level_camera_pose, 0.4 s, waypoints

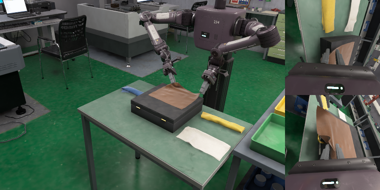R 207 675 1395, 20 55 -81, -52 -64 -57, 20. L 370 678 1281, -45 75 -49, -51 -67 -55, 20. Base. Camera 797, 1 48 88, 100 -1 0
R552669599520555419448436443020 L592670570455575451449433445020 B500500500

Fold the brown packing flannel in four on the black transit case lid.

R550664606 L595665574455575451450433445020
